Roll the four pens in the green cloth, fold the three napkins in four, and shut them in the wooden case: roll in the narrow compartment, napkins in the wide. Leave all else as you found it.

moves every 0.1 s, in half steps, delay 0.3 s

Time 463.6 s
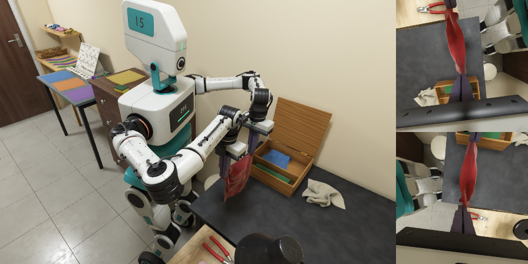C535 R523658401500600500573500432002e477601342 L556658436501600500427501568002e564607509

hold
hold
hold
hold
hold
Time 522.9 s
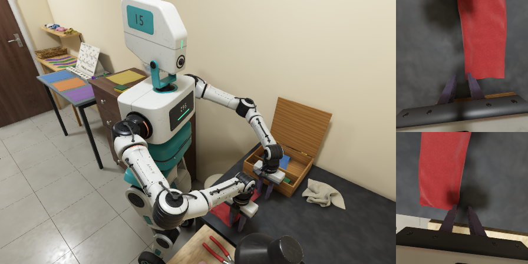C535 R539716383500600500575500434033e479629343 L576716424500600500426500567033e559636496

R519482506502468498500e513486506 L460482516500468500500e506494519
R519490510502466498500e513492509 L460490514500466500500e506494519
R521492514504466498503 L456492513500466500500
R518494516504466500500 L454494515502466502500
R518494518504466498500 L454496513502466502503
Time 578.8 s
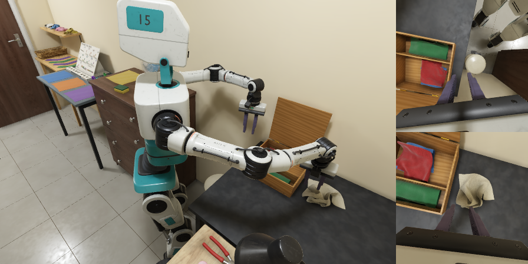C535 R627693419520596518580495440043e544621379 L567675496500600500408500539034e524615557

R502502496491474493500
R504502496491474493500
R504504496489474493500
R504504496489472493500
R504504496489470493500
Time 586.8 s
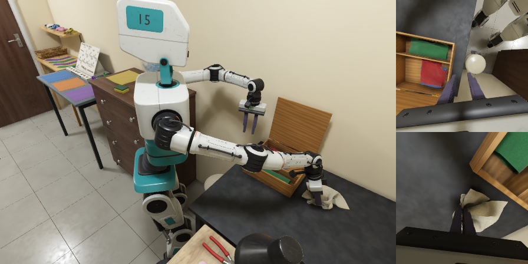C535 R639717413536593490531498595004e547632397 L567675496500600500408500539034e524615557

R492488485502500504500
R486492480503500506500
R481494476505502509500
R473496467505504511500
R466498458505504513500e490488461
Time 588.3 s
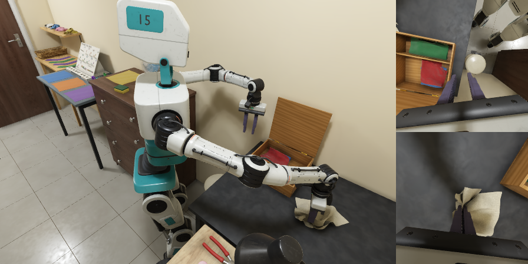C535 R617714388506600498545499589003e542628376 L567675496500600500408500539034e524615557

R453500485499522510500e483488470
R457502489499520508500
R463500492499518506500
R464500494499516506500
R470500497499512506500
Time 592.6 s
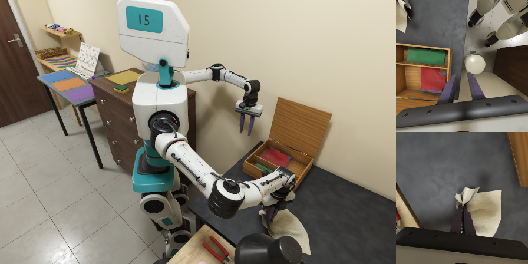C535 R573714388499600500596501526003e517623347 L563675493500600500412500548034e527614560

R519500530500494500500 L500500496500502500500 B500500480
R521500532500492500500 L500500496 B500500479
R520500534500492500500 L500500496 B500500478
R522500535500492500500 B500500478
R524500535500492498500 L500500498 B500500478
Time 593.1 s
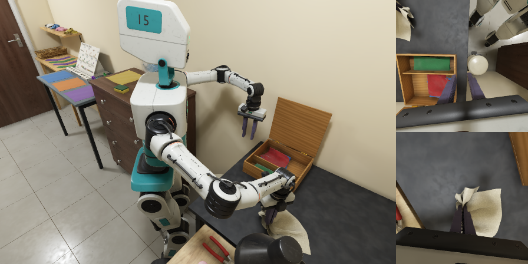C535 R573714387498600500597502526003e514624347 L564675484500600500417500556034e534614553

R524500537500492498500 L500500498 B500500477
R524500539500492500500 L500500498 B500500476
R524500539500492500500e533500532 L500500496500502500500 B500500476
R526500539500490500500e533494532 B500500476
R528498539500490498500e533498532 B500500475
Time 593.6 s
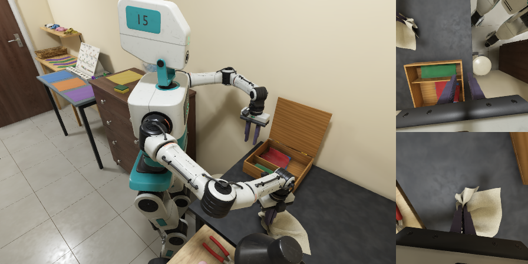C535 R572714386498600500597501525003e512626349 L565675473500600500422500563034e541614545

R526500541500490500500e527508531 B500500475
R526500541500490500500e529506533 B500500475
R528500541500490500500 B500500476
R528500541500492498500 B500500476
R527500543500492498500 B500500476
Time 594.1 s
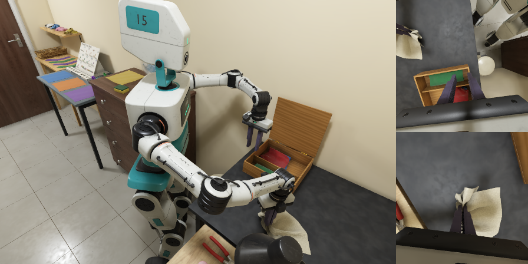C535 R572714386498600500597502525003e509626352 L566675462500600500429500570034e548614535

R526500541500490500500 B500500477
R526500539500490500500 L500500502 B500500477
R526500541500492500500 B500500477
R526500539500492500500 B500500478
R526500537500490498500 L502500502500498500500 B500500479
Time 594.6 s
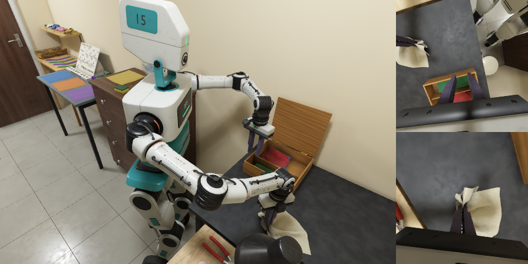C535 R572714386498600500597502525003e507628356 L565675451500600500436500576034e554614526

R524500537500490498500 L502500504 B500500480
R524500537500492500500 B500500481
R522500535500492500500 L500500502 B500500482
R521500532500492500500 L502500504 B500500483
R521500530500494498500 B500500484
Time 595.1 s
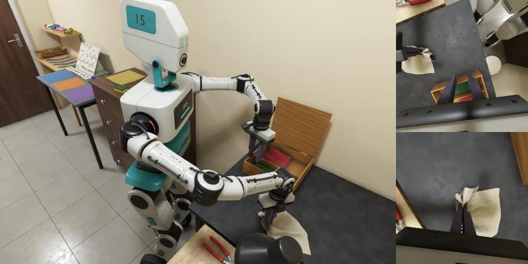C535 R572714386498600500597502526003e505629361 L564675443500600500441500581034e559614518

R519500528500494498500e521494528 L500500504500498500500 B500500485
R517500526498494500500e521496530 L500500504 B500500486
R517498526500494500500e517500528 L502500504 B500500487
R515500526500494500500 L502500504 B500500489
R514498522500496500500 L502498504498498500500 B500500490
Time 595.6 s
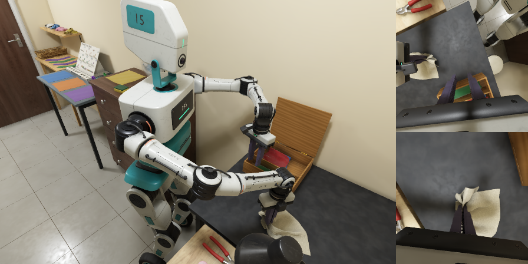C535 R573714387498600500596501526003e504629366 L562675436500600500446500584034e562614512

R512500519500496500500 L501500506 B500500492
R512500517500496500500 L502500504 B500500493
R511500513500496500500 L502500504 B500500495
R507500511 L502500504500498500500 B500500496
R505500511 L501500506 B500500497
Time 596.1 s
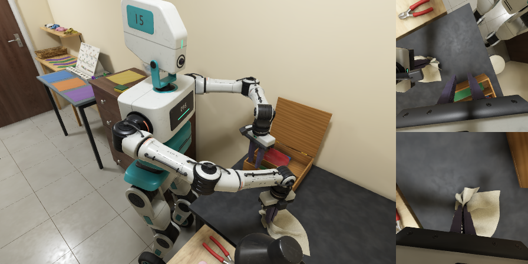C535 R574714388498600500596502527003e504630371 L561675434500600500448500585034e564614509

R505500509500498500500 L501500506
R504500504 L502500504502498500500
R504500504 L502500504
hold
hold
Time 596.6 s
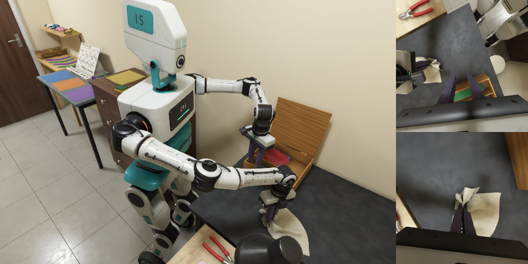C535 R575714390498600500596502528003e504630374 L561675434500600500448500586034e565615509

hold
R489500509500504500500 L511500509500502500500
R476500517500508500500 L522500517500504500500
R467500523500510498500 L528502521500504500500
R463500526500512498500 L530504523500504500500
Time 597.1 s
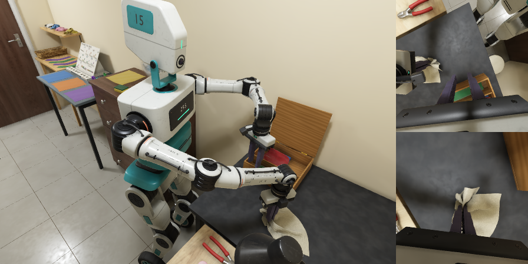C535 R575714391498600500596502528003e505630375 L562675434500600500448500585034e565614509

R460500532500514500500 L532504524500506500500
R458500538500514500500 L534504522500508500500
R455502541500514500500 L532506518500508500500
R453502543500514500500e492496485 L529508513500508500500
R453500545500516500500 L527510511500510498500
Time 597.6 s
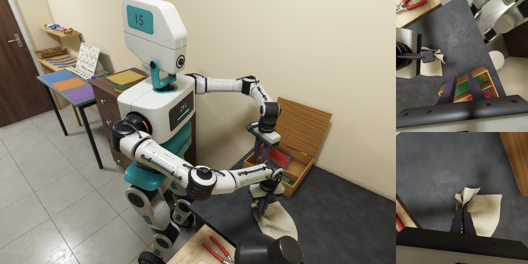C535 R565714398500600500598500517003e500630366 L570675440500600500452500588034e565615514

R455498547500516500500 L525512507500510498500
R455500547502514502500 L522514502500510500500
R457502548502512502500 L516516500500510500500
R459502546500512502500 L512516497500510500500
R461502544500510502500 L509516495500510500500
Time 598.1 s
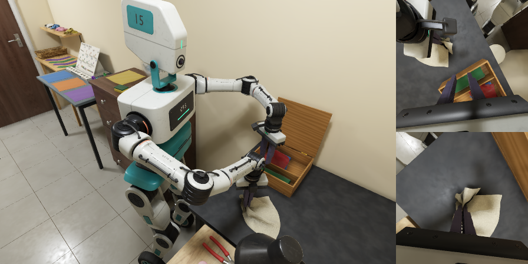C535 R553714410501600500600499504003e497630362 L577678443500600500460500592034e565616517

R465502540500508500500 L507516495500508500500
R470504537500506500500 L507516495500506500500
R474504531500506502500e505502509 L505516494498506500500
R479504526e505498507 L505514494
R488502515502502500500 L502508498500502498500
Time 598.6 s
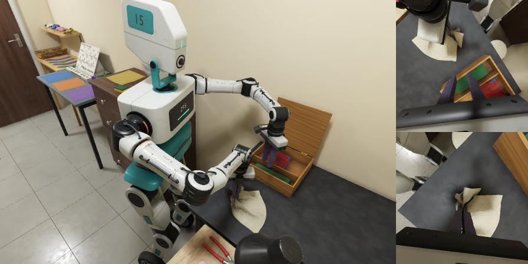C535 R542714422501600500600499494003e497632363 L580682443499600500468499595034e565618516

L500502498
hold
hold
R500500500498500500512
hold
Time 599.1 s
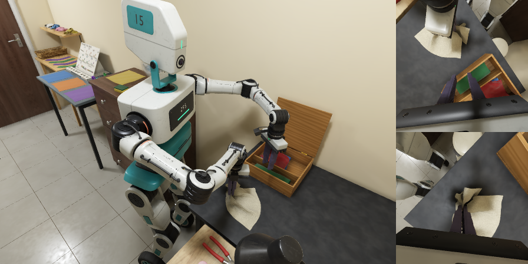C535 R538715426500600500600500492003e498632364 L581685442500600500471500596034e565620515

hold
hold
R500500500500500500515
hold
hold
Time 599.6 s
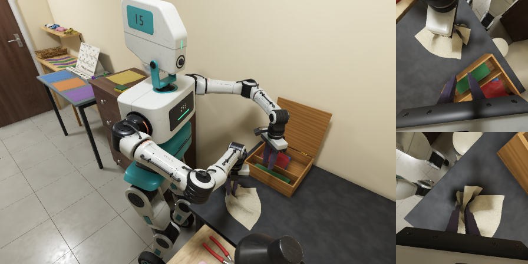C535 R538715426500600500600500492015e499632365 L581685442500600500471500596034e565619515

hold
R500488500 L500502500500494500500
R500476500500502500500 L498504500500490500500
R500470500 L496506498500488500500
R500468498500502500503 L494508497500486500500
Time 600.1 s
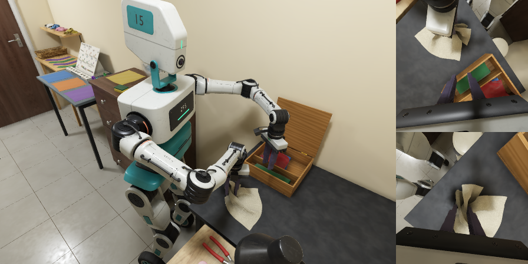C535 R538715426500600499600500492030e499632365 L581685442500600500470500595034e565619515

R500466498500502500500 L494508497500482500500
R500466498500502500504 L494508497500482500500
R500472498500504500500 L492510497500480500500e500498498
R500476496 L490512495500478500500
R501482492500510500500 L490512495500474500500
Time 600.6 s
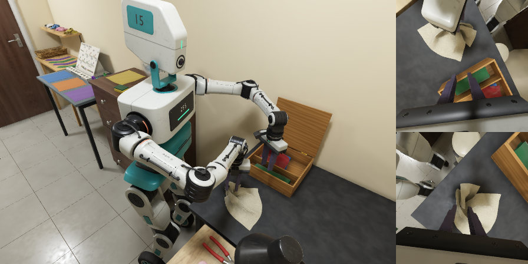C535 R538706426500600500599500490034e499628363 L580686441500600500457500590034e564621515

R504490486500516500500 L488516497500470500500
R505494476500520502500 L487518494500466500500
R508494465500520502500 L485520494500464500500
R513494457500520500500 L485520494500464500500
R513494451500522500500 L483520492500464500500
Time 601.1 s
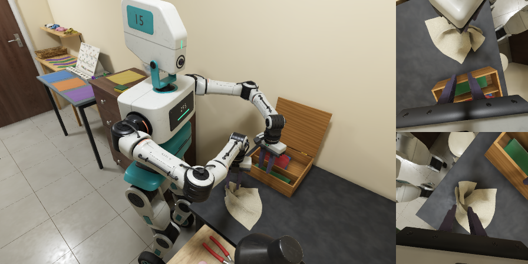C535 R539701423500600500598500481034e498626361 L577690440500600500436500577034e564622514

R514496449500522500500 L483522492500462500500
R516498447500520500500 L483524494500464500500
R515500451500520500500e482494480 L483524494500464500500
R515502455500520500500e484492482 L483524494500466500500
R515508457500520500500 L485524494500468500500
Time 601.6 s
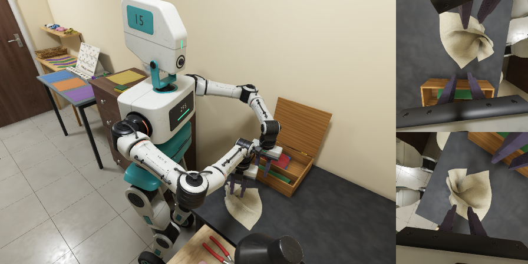C535 R542700411500600500592500461034e494625356 L572696438500600500414500550034e564626513

R513514457498520500500 L485522494500468502500
R513518459498520500500 L485522494500470502500
R512520461500518500500 L487522494500472500500e498506498
R514522463500516500500 L487522494500476500500
R512522467500514498500 L487518494500478500500
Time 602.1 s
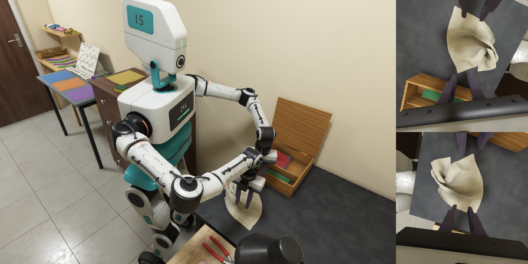C535 R546702399500600500583500444034e490624351 L568702436500600500402499521034e563630511

R511520471500512498500 L488518497500480500500
R509518475500510500500 L490514497500484500500
R506510487498506500500 L496508498500490500500
hold
R500500500500500500500
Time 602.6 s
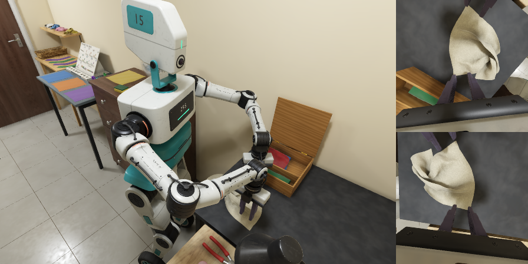C535 R550707389500600500575500433034e487627350 L564708435500600500400500499034e562632510

hold
hold
R500510498 L504512498
R502522496500502500500 L508524497
R502532496 L511530495
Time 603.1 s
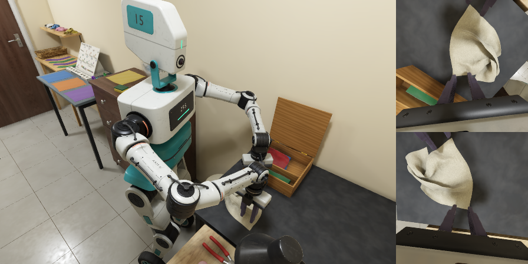C535 R550708388500600500573500432034e487628350 L564708435500600500400500496034e562633509

R503532494 L511532495
R502530496500502500500 L506530497
R502526498 L502526496
R500520500 L502520498
R500514500 L502514500
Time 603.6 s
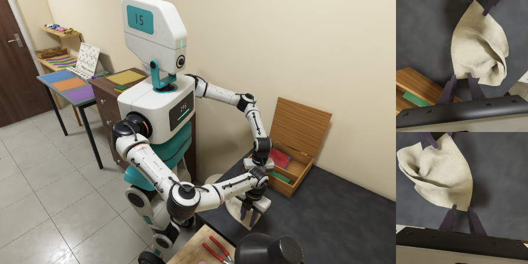C535 R551715387500600500573500431034e487631351 L566715434499600500400499496034e561636508

R500508500 L500508500
hold
L500500500
hold
hold
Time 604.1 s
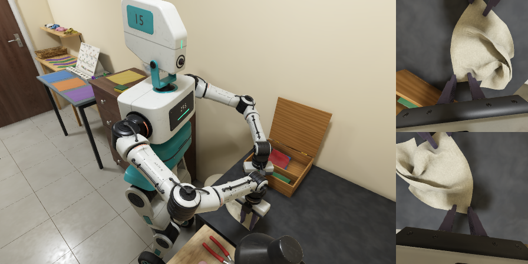C535 R551719387500600500572500431034e487633352 L567719433500600500400500496034e560638507

R500502500 L500502500
R500504500 L500504500
R500506500 L500506500
R500508500 L500506500
R500508500500500500500
L500508500
hold
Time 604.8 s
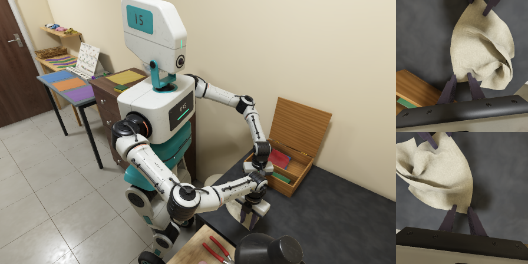C535 R551719387500600500572500431034e487633352 L567720433500600500400500496034e560639507

hold
R500508500500500500494 L500506500500500500494
hold
hold
R500506500
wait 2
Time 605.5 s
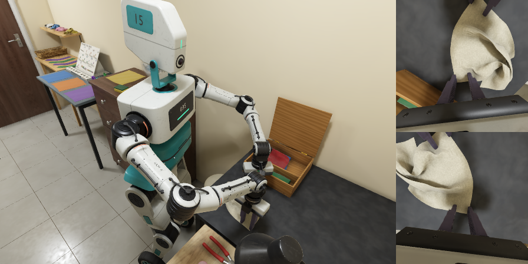C535 R551719387501600500572499431029e487634352 L567720433500600500400500496034e560639507

R498506500500500502496 L500506502500500500496
hold
hold
hold
R498508500500500500496 L500506502500500500496
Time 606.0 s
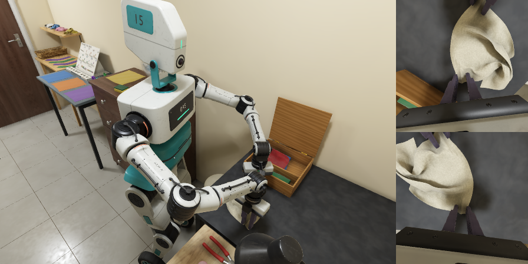C535 R551719387500600500572500431025e487634352 L567720433500600500400500496025e560639507

hold
hold
hold
R498506500500500502495 L502506502502500500495
hold
hold
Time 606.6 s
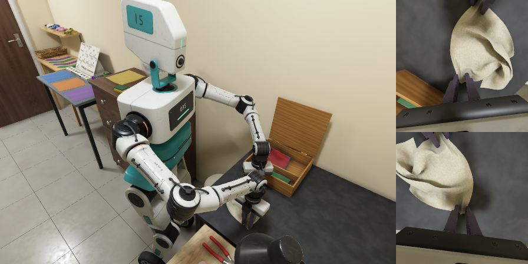C535 R551719387501600500572499431021e487634352 L567720433500600499400500496021e560639507

hold
R500506500500500500496 L500506502500500500496
hold
R498504500
hold
R500504500502500500497 L500506502500500500497
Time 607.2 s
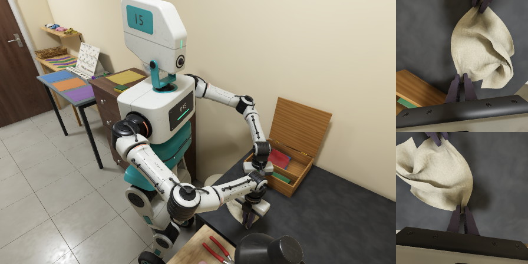C535 R551719387500600499572499431012e488634352 L567720433500600500400500497012e560639507

L500506502500500500497
hold
hold
R500506498500500502497 L500506502502500500497
hold
R500504498500500500505 L500506500500500502505
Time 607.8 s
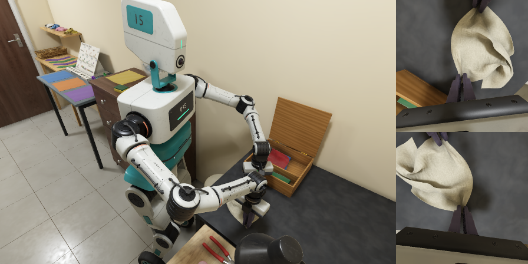C535 R551719387500600500572500431008e487634351 L567720433500600500400500497008e560639507

L500508500
R500504500498500500495 L500508502500500500495
L500506502
hold
hold
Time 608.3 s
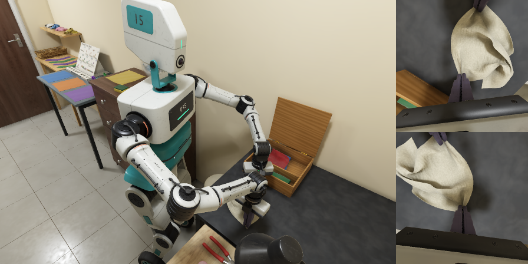C535 R551719387500600500572500431002e487634352 L567720433500600500400500497002e560639507

R500506498
hold
hold
hold
hold
hold
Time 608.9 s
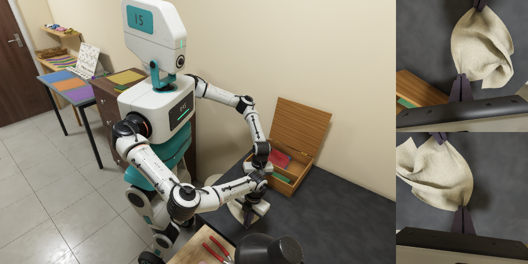C535 R551719387500600500572500431002e487634352 L567720433500600500400500497002e560639507

L500508502
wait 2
R500500500500498500500 L500502502502502500500
R498494500500494500500 L500494502502504500500
R498486500502492500500 L500486502500506500500
R498480500502492500500 L502480502500508500500
R498476500500490502500 L502474502500508500500
R498472502500490502500 L500470502500508500500
R496466502500490500500 L500466502500510502500
R494462501500490500500 L498462504502514502500
